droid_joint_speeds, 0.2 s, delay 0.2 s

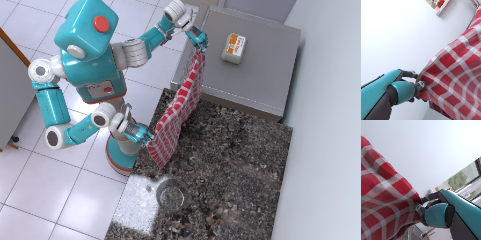R joints 68 5 -53 111 30 -71 36, 341 132 1252, 38 42 -82, 55 61 57, 0, tips 15 38 76, 13 43 83, 4 22 79, -9 29 80, -18 30 72. L joints -46 31 127 138 91 -99 15, 67 381 1253, 33 17 -93, -73 -58 -37, 0, tips 15 -43 78, 16 -50 83, 4 -23 79, -8 -35 80, -18 -36 72. Torso joints 520. Camera 614 129 2122, -34 12 -93, 27 96 3

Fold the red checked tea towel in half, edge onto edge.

[-0.01, 0.01, 0.00, 0.00, 0.00, 0.01, -0.01, 1.00, 0.000, 0.000, 0.000, 0.000, 0.000, 0.000, 0.000, 0.000, 0.000, 0.000, 0.000, 0.000, 0.000, 0.000, 0.000, 0.00, 0.00, 0.00, 0.00, 0.00, 0.00, 0.00, 1.00, 0.000, 0.000, 0.000, 0.000, 0.000, 0.000, 0.000, 0.000, 0.000, 0.000, 0.000, 0.000, 0.000, 0.000, 0.000, 0.000]
